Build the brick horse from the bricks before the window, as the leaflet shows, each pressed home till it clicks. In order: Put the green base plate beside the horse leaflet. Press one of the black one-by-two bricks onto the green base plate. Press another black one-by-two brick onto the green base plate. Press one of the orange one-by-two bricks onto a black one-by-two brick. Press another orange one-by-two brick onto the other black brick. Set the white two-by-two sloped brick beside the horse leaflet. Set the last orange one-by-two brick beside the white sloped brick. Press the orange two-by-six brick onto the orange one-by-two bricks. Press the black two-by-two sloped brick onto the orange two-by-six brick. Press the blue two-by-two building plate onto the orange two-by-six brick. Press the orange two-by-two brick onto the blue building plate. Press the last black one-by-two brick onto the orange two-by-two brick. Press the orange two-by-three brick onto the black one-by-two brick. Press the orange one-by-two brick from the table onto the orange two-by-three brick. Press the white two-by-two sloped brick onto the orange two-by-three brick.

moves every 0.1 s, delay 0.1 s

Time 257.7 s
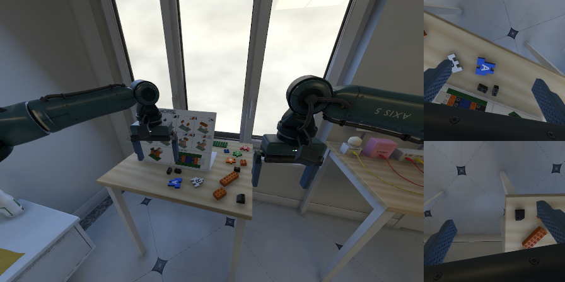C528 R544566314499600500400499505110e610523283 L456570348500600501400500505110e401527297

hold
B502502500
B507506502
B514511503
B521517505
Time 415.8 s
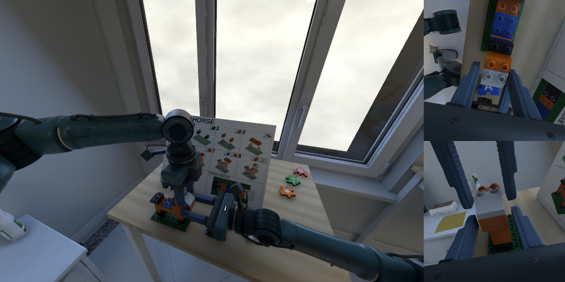C528 R487589318407508535535500594046e607588271 L482579318499600499534501594042e409528302

R531494490 L470479483
R528485490 L460481477
R525479491 L457483476
R525478491 L459486477
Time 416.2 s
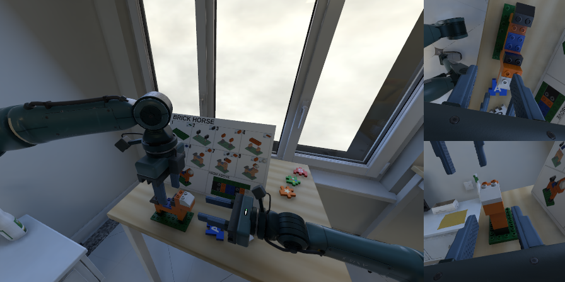C528 R498585314407508535535500594046e619576266 L469571311499600499534501594046e395525292

R524480492 L465488479
R520483493499500499500 L472490483
R513488496 L481494489
R506494498500500500500 L491497495
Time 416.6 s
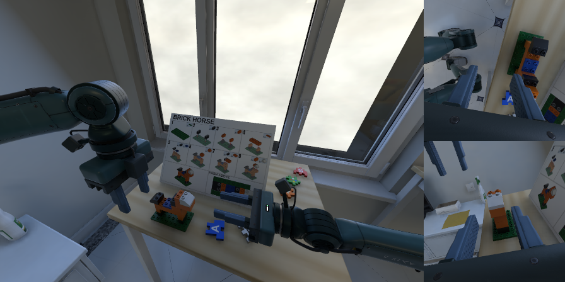C528 R507577311407509535535500594046e626561262 L455566303499600499534501594046e385527282

hold
hold
hold
hold
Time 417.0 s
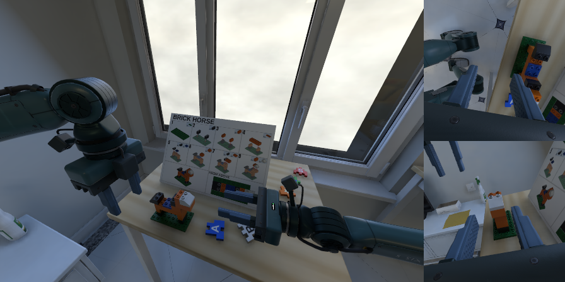C528 R508576311407509535535500594046e627560262 L454566302499600499534501594046e384527282

hold
hold
hold
hold
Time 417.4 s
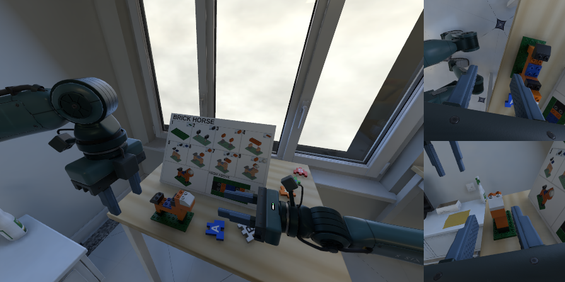C528 R508576311407509535535500594046e627560262 L454566302499600499534501594046e385527282

hold
hold
hold
hold
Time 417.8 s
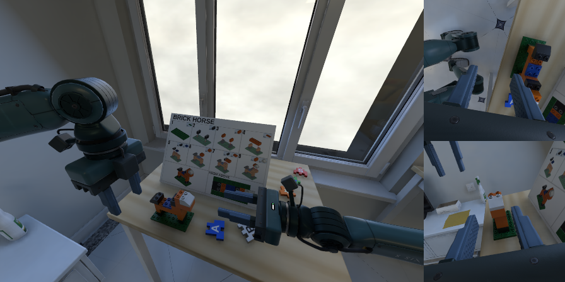C528 R508576311407509535535500594046e627560262 L454566302499600499534501594046e385527282

done
